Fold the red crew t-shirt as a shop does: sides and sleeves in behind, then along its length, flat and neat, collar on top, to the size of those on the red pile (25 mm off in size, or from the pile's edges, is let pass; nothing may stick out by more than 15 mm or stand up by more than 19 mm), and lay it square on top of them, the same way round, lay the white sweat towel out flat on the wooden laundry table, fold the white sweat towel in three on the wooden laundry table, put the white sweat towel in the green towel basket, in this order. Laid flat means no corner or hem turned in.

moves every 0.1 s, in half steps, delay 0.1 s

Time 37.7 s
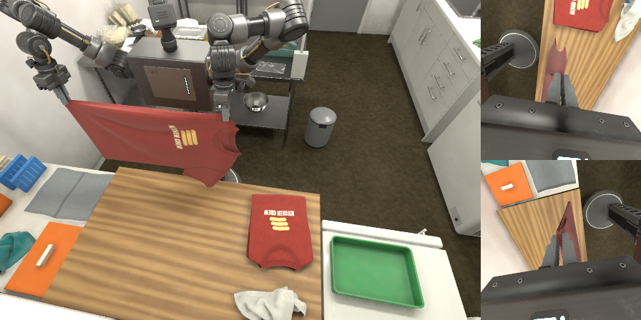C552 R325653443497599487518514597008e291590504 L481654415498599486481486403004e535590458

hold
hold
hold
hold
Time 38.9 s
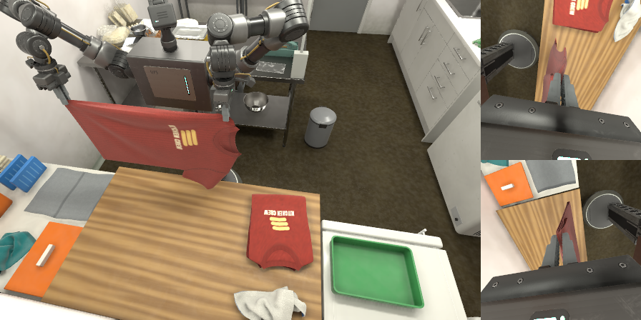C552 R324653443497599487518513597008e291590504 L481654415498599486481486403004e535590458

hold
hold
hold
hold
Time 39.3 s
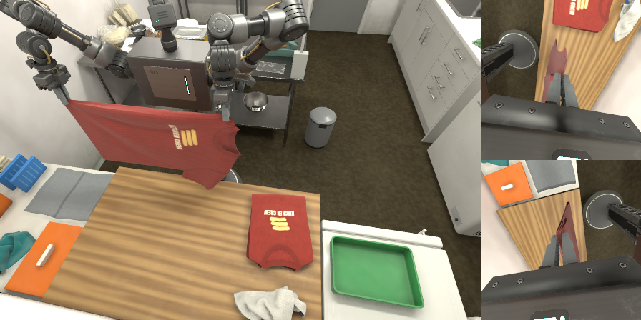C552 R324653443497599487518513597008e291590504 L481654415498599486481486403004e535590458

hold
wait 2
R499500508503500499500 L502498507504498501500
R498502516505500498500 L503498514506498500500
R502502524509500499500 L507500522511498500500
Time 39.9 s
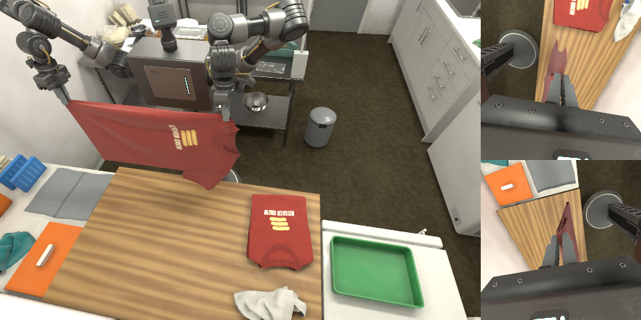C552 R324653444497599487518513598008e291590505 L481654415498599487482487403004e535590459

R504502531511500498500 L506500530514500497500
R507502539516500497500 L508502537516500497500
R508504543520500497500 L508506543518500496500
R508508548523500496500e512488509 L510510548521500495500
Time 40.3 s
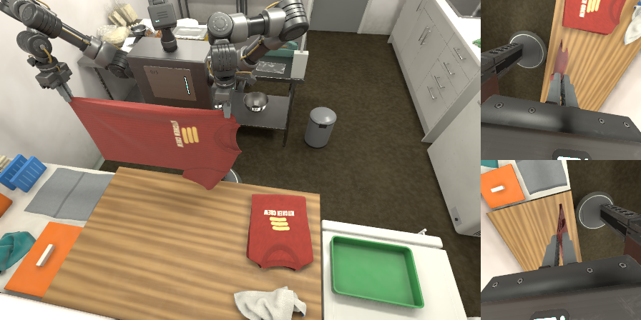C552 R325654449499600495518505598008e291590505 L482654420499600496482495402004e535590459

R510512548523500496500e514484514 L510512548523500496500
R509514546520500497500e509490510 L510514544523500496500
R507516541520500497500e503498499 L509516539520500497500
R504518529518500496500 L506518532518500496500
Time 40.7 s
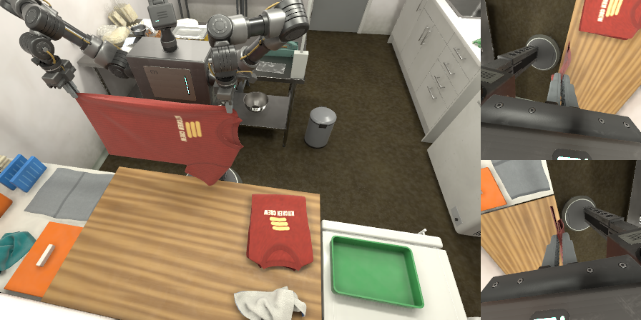C552 R327656459502600510518490598008e293588507 L484656430501599510482510402004e536590459

R503520522516500497500 L504518525516500497500
R503524516511500498500 L503524516514500497500
R502530511511500498500 L502530511511500498500
R501536509509500499500 L502536507509500499500e504514482
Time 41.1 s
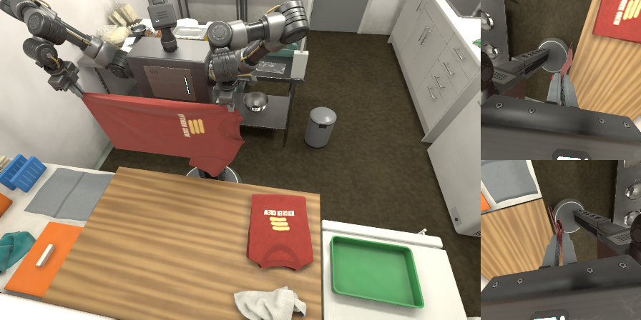C552 R328660464504598520518479596008e292589505 L485660435503598521483521404004e536592456

R501538504507500498500 L501538504
R500538500 L501538498
R497536490500500500500 L498536493
R495534479496500501500 L497534480498500499500
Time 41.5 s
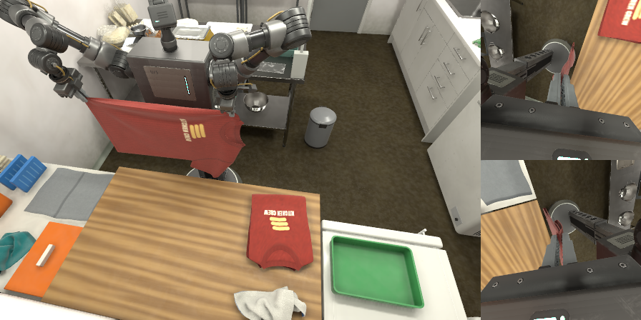C552 R328668465505597525518474595008e289593501 L485668436504597525483525405004e537595453

R494534470495500502500 L494534470496500501500
R492534463493500502500 L493534461496500501500
R491532461493500502500 L493532461493500502500
R492532463493500502500 L495532462
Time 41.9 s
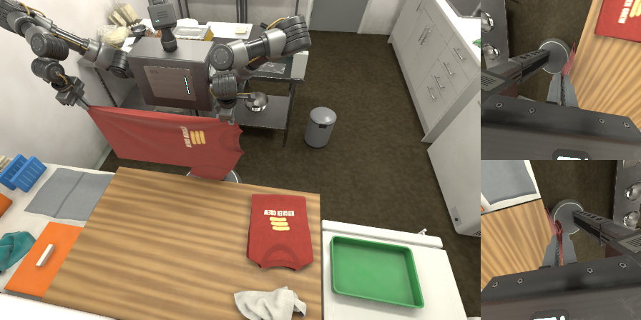C552 R327675460504597522518477596008e287596496 L484675431504597523483523404004e537598447

R493532466 L495530466494500500500
R494532468496500501500 L496530469494500500500e490508480
R494530468494500500500 L494530470e492506482
R492530469493500502500 L494532468496500501500
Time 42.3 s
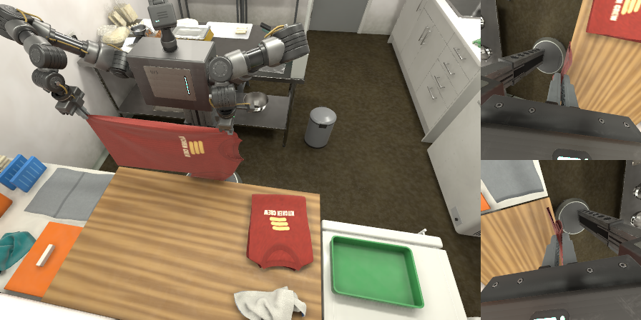C552 R326681452503598519518481596008e287599490 L483681423503598519483519403004e535601442

R492530469495500502500 L494532468496500501500
R493532468496500501500 L494532468495500502500
R495532466496500501500 L494532468495500502500
R494530468495500502500 L494530468496500501500
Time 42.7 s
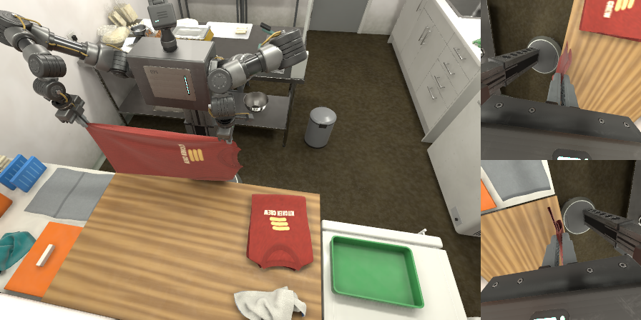C552 R324688446503599516518484597008e286602485 L482687417503599516482516403004e533603437

R494530468495500502500 L494530468494500500500
R493530468494500500500 L494530468494500500500
R493530468494500500500 L494530468
R493530468 L493530466496500501500
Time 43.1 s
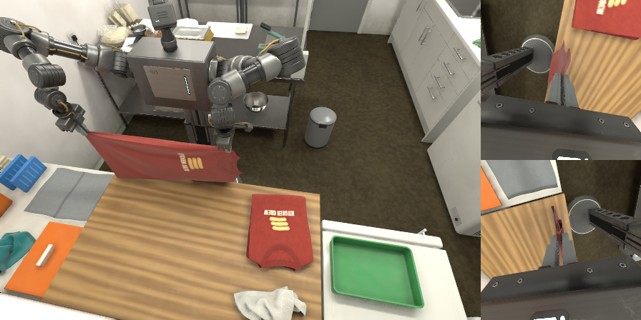C552 R323694439502599512518487598008e286606479 L481694411502599513482513402004e531607433

R493530468495500502500 L493530466495500502500
R493530466495500502500 L495530466495500502500
R493530466495500502500 L496530469496500501500
R493530468496500501500 L495530466494500500500
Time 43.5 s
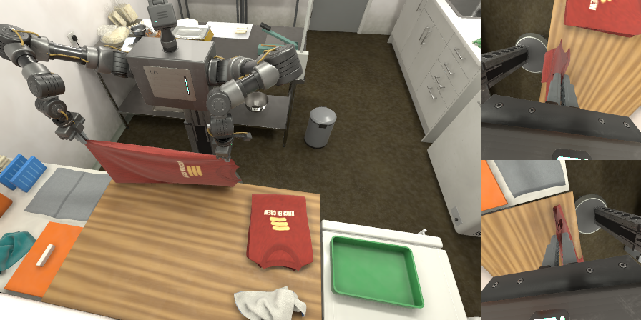C552 R322700433502600509518491598008e287609474 L479700404501600510482510402004e529610428

R493530468496500501500 L493530466494500500500
R493530468496500501500 L493528466496500501500e494530476
R493528466495500502500e496530477 L493528468496500501500
R493528466493500502500e491540478 L495530466496500501500
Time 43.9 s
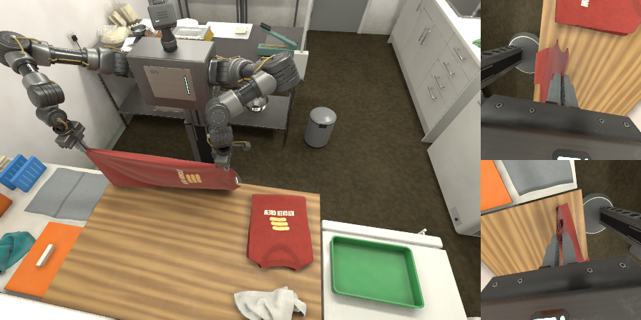C552 R321706426501600507518493598008e288613469 L478706397501600507482507402004e526615423

R493528466 L495530466494500500500
R493528468496500501500 L493528466495500502500
R493528468496500501500 L493526468495500502500
R494526470496500501500 L494524468496500501500
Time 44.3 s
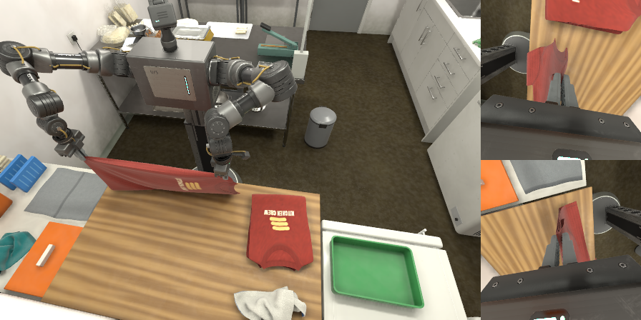C552 R319712419501600503518496598008e287620464 L477712390500600504482504402004e524619419

R493522472495500502500 L497522473496500501500e491522484
R496518477 L496518475496500501500e497526486
R496514482e500520489 L499516480e500526487
R497510486e496520492 L498512487
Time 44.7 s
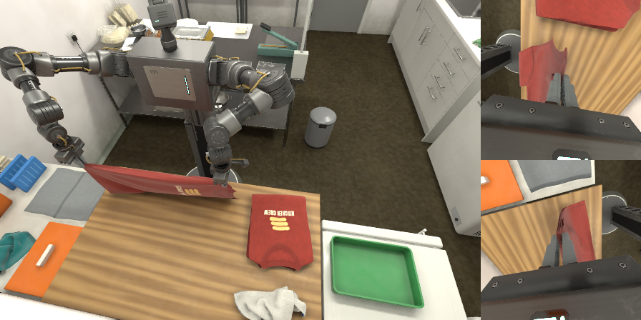C552 R318717413500600501518499598008e288623461 L476717384500600501482501402004e523624416

R497508490498500499500e493520495 L499506491
L498502495498500499500
hold
hold
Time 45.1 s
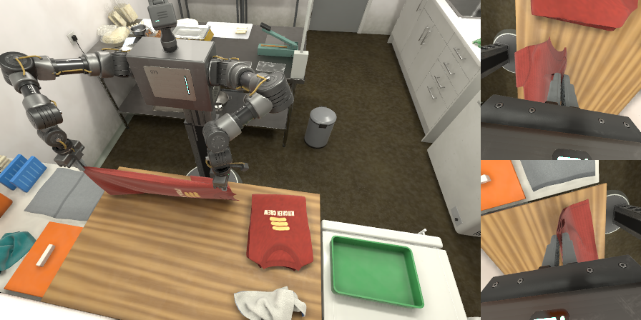C552 R318719411500600500518500598008e287627460 L475718382500600501482501402004e522626415

hold
hold
L502500501
hold
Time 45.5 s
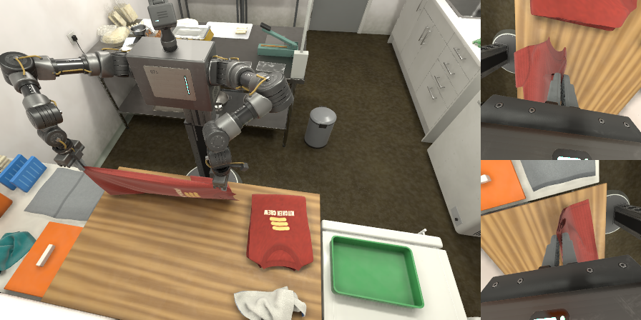C552 R318718411500600500518500598008e287626460 L475718382500600500482500402004e522626415

hold
hold
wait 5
L501498503 B501500500
R501498504 L502498505 B502500500
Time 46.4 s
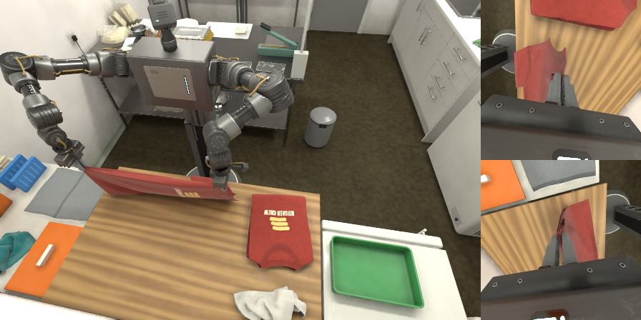C552 R318718411500600500518500598008e287626460 L475719382500600500482500402004e522626415

R501500509 L501500509 B504500500
R502500511 L502500511 B505500500
R502500513 L502500513 B507500500
R503500516 L503500516 B509500500
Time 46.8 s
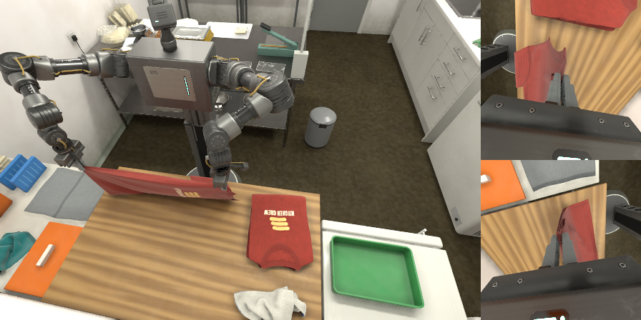C552 R318718411500600500518500598008e286626459 L475718382500600500482500402004e523626414

R503500520 L503500520 B510500500
R504500523 L505500521 B511500500
R506500525 L506500524 B512500500
R505498527 L507498528 B514500500
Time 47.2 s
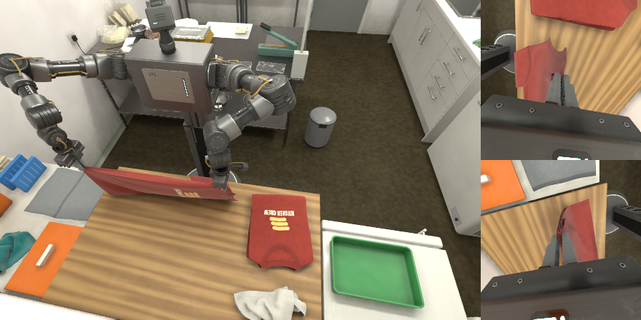C552 R318718411500600500518500598008e284626457 L475719382500600500482500402004e524626411

R504500529 L506498530 B515500500
R506500532 L506498530 B516500500
R506500532 L506500530 B516500500
R505498534 L507500534 B516500500
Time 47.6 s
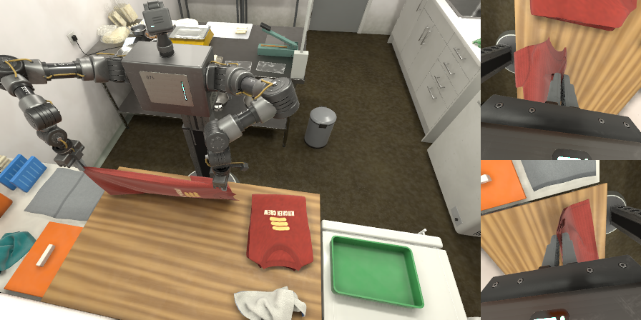C552 R318719411500600500518500598008e281627454 L475718382500600500482500402004e526626407

R506498536 L508500537 B517500500
R506500536 L508500537 B517500500
R507500534 L509500535 B518500500
R507500534 L507500532e515496512 B517500500
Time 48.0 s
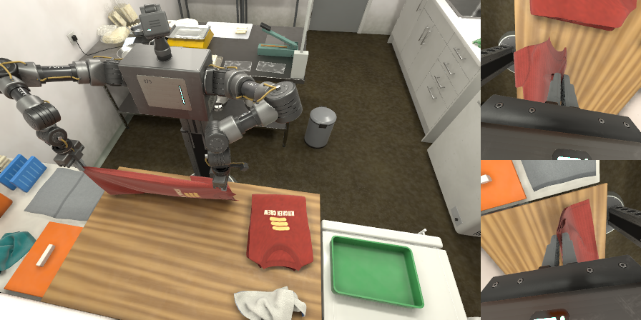C552 R318718411500600500518500598008e277627450 L475718382500600500482500402004e528626402

R507500534e495492515 L507498532e512494513 B517500500
R507500534 L507498534e513496511 B517500500
R507498534 L508498537e511496510 B517500500
R506498532 L507500532 B515500500
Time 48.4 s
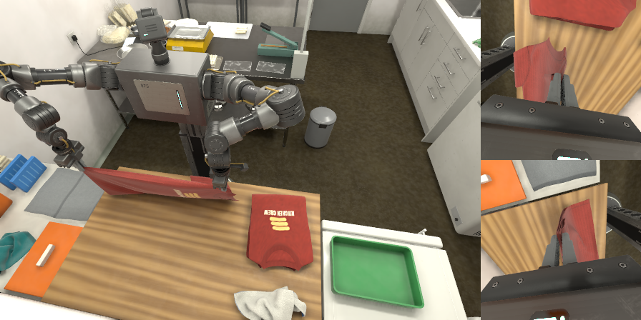C552 R318719410500600500518500598008e274626446 L475718382500600500482500402004e529626398

R506500532 L506500530 B515500500
R504500529 L505500527 B514500500
R505500527 L506498525 B513500500
R504500523 L506500524 B511500500
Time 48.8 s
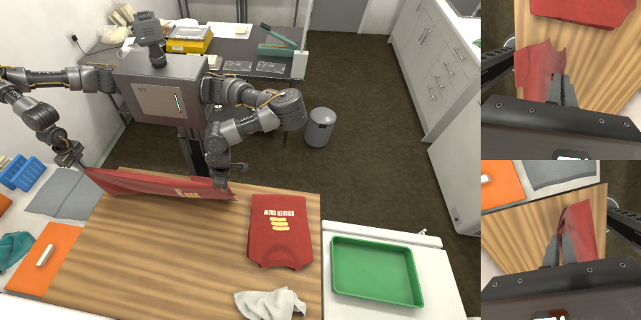C552 R318718410500600500518500598008e271626443 L475718381500600500482500402004e530625393

R505498521 L505500521 B510500500
R504498518 L504500518 B509500500
R503498516 L503498516 B508500500
R500500513 L503498514 B506500500
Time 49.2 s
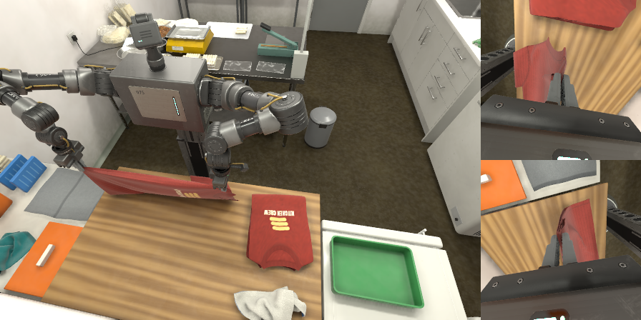C552 R318718410500600500518500598008e270626440 L475719381500600500482500402004e531626390

R501500509 L503500510 B504500500
R502500507 B502500500
R501498504
L501498503
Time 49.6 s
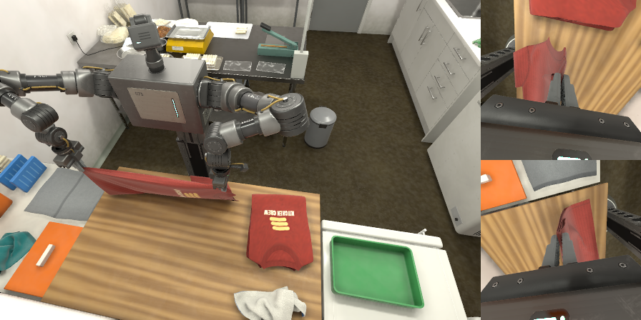C552 R318719410500600500518500598008e269626438 L475719381500600500482500402004e531626389

hold
hold
hold
L500500500
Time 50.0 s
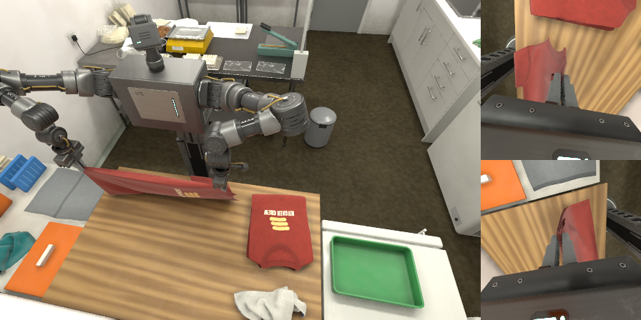C552 R318718410500600500518500598008e269626439 L475718382500600500482500402004e531626389

hold
hold
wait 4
R499502497 L499502496
R496506494 L500506489
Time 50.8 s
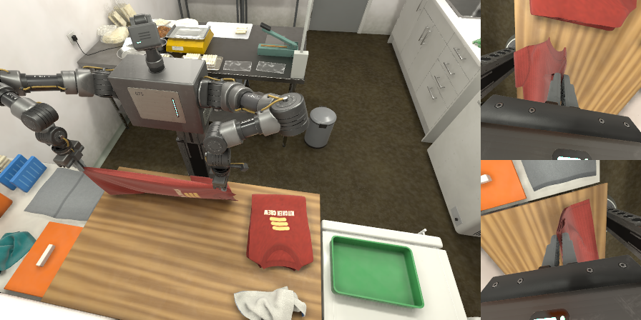C552 R318718410500600500518500598008e269626439 L475718382500600500482500402004e531626389

R494512487 L500512483
R494516481 L497514478
R495518473 L495518473
R494522468 L494522468
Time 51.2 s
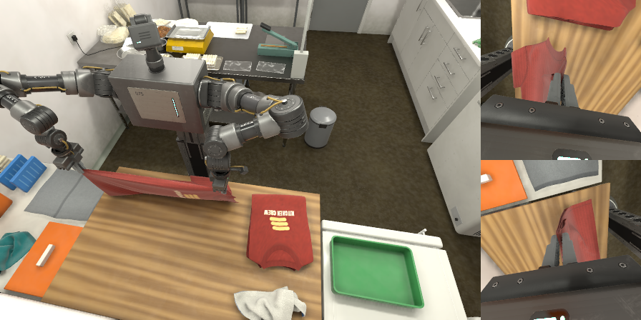C552 R317720408500600500518500598008e269628437 L475720379500600500482500402004e530627387

R492526463 L494526464
R491530461 L493530459
R490530456 L492530457
R490532456 L492532457
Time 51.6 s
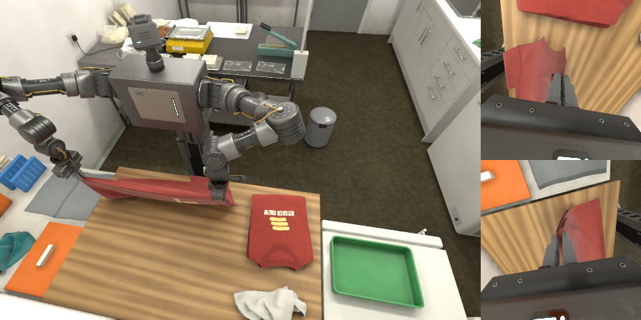C552 R316726401500600500518500598008e270631433 L473726372500600501482501402004e527631384

R492532457 L492532457
R492532459 L493532459
R491532461e514514473 L493532459e476512483
R491532461 L493532459e479518482
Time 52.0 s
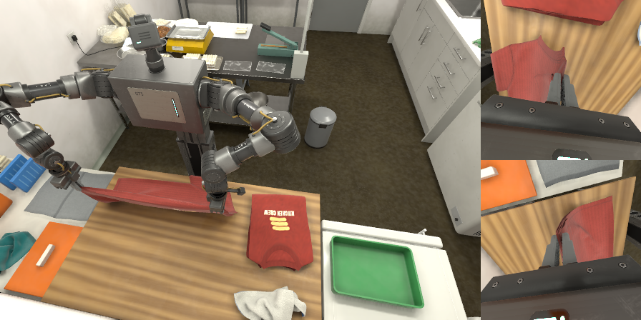C552 R314732392500600500518500598008e272636427 L472732363500600501482501402004e524635379

R493532461 L492530459e483530481
R493532461 L493532459e489542483
R493532461 L493534459
R491532461 L495534462
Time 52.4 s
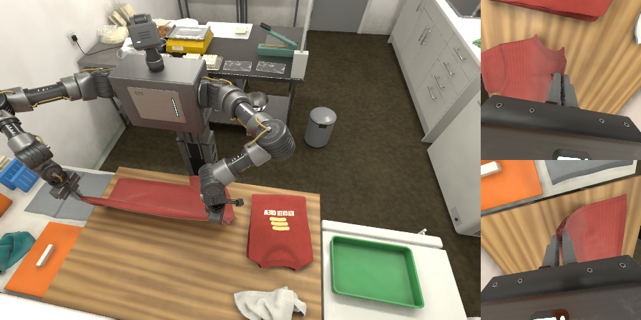C552 R313739384500600500518500598008e275639422 L470739355500600501482500402004e520641376

R493532461 L492532463
R490534462 L493532461
R492534463 L493532461
R493534461 L493532461
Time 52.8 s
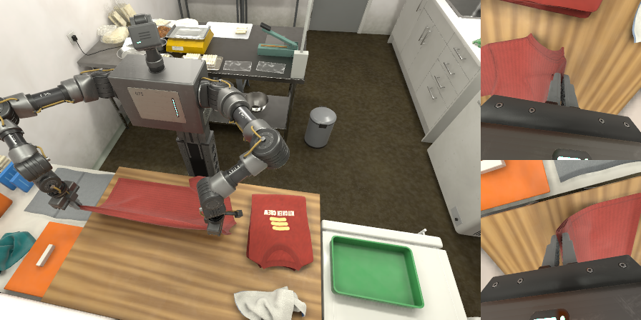C552 R311745376500600500518500598008e278644417 L469745347500600501482501402004e516646372

R493532461 L494534464
R492534463e513538481 L494534464
R492534463e516538480 L494534464
R493536466e518536481 L494534464
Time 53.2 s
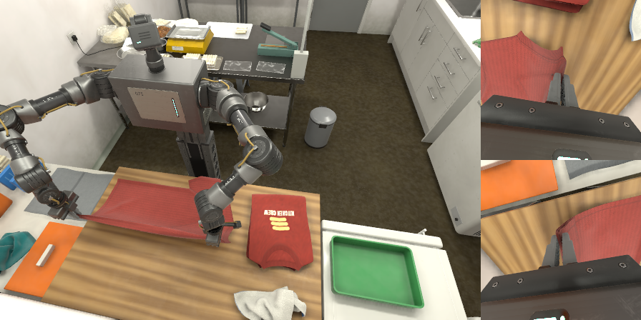C552 R310752369500600500518500598008e282650413 L468752340500600501482500402004e510651369

R491534465 L492536463e469520487
R493536466 L496538464e466526488
R492534463 L494534464
R493538468 L495538466
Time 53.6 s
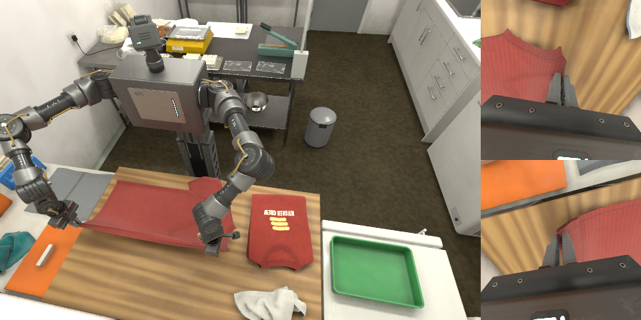C552 R308759361500600500518500598008e286656408 L466759332500600500482500402004e504656367

R493536466 L493534466
R493534466 L493534466
R494534468 L494534468
R493534468 L494534468e470544495
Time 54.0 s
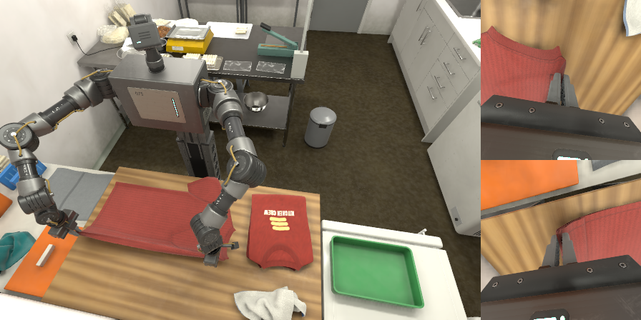C552 R307767355500600500518500598008e292662404 L465767325500600501482500402004e497662365

R494534470e531546484 L496534469e470542495
R494532470 L496534471
R495532473 L496532471
R495532473 L493532472
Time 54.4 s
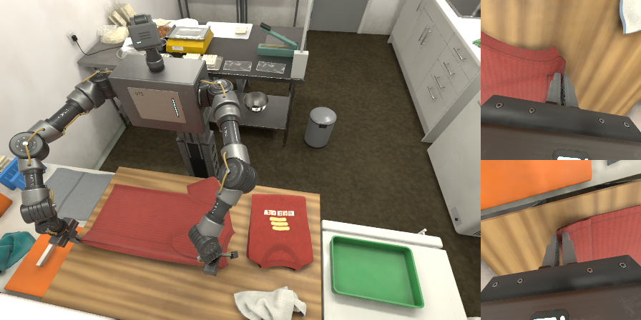C552 R306774348500600500518500598008e299671400 L464774319500600501482500402004e490670364

R494530476 L494528475
R495524479 L497524480
R495520483 L500520483
R497516486 L498516487e473530503
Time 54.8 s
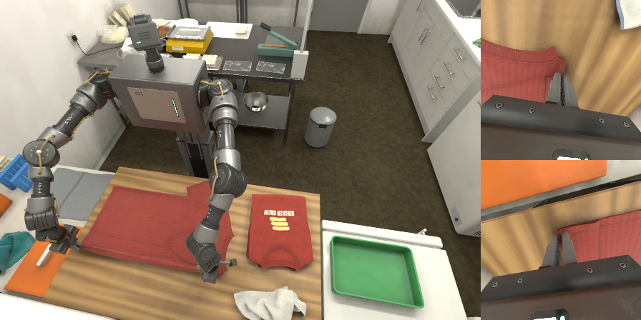C552 R305780344500600500518500598008e307677397 L463780314500600501482500402004e482677364

R497512490 L497512490
R498508493e521524495 L498508493
R499504496e513516498 L499504496
hold
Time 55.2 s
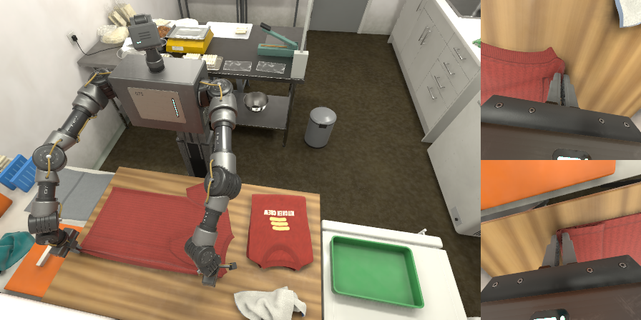C552 R305782341500600500518500598008e312682396 L462782312500600500482500402004e477681364

hold
hold
R499500497500500500508 L501500496500502500512
R498500495499500502516 L500500494498502499519
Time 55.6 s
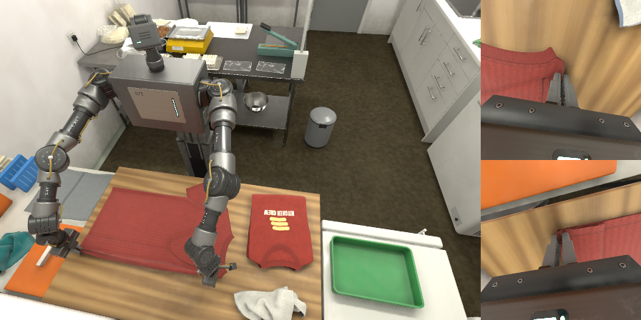C552 R305782341500600500518500598008e313683396 L462782312500600500482500402004e477681364

R497500490 L498500489
R497498486497500501519 L497500486496500501513
R499498485496498501500 L497500484496500501500
R497500484493500502508 L497498484495500502508
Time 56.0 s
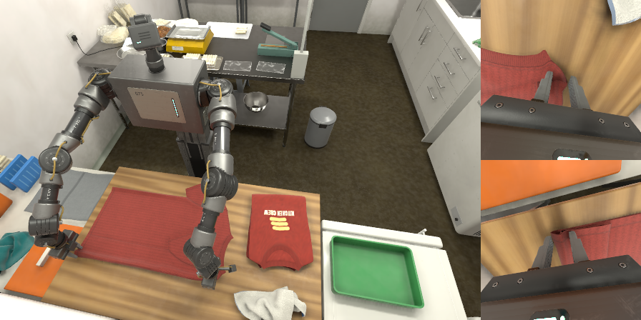C552 R304782339500600499518501598031e316684395 L462782310500600498481498402030e475682365

R497500484 L495498483495500502500
R495500483496500501507 L495498485494500500508
R498498482496498501500 L495500483494500500500
R497498484494500500500 L497498484
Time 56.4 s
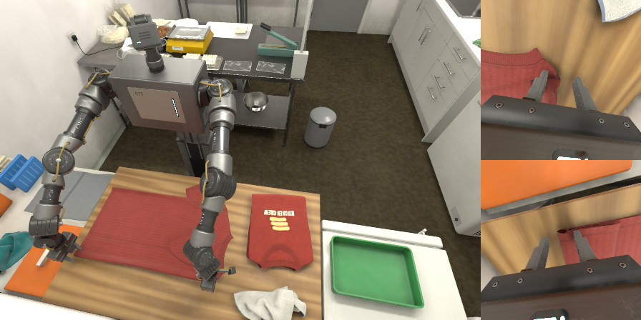C552 R303782336499600495518505598046e318686395 L461782306499600495481495402046e473683365

R497492490495500502500 L500492489496500501500
R498484495495500502500 L499486496496500501500
R499478497 L500480500
R501480503 L501478503497500501500
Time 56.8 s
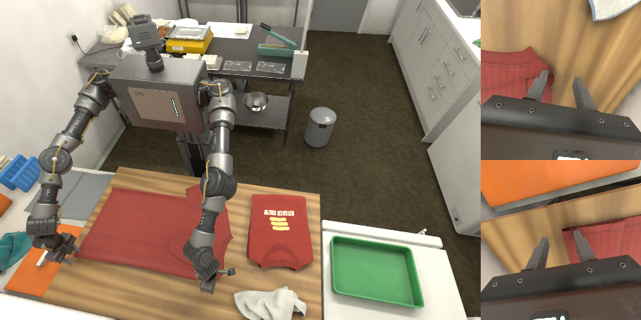C552 R303780333498600492518509598046e316684395 L461781304499600492481492402046e474682365

R502476505 L501474504
R504468508 L504468508
R502458513 L502458511
R502450518 L502452518
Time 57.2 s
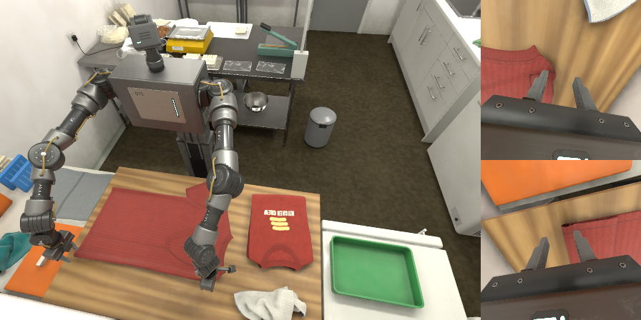C552 R304775335498600492518509598046e311678396 L461775305498600491481491402046e480677364

R504444523 L504444525
R505438527 L505438527
R507436532 L507436532
R508436537 L508438537502500501500
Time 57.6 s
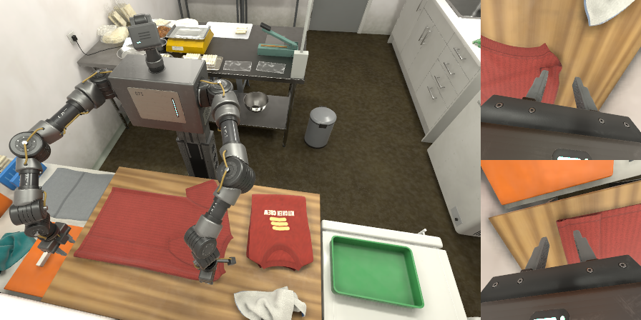C552 R304764339498600491518509598046e300669399 L462764310499600491481490402046e490668363

R508440543 L508440541
R507440545503500499500 L507440545503500499500
R509442550 L509440550503500499500e546454514
R511442553503500499500e460456534 L510442555504500499497e541450515
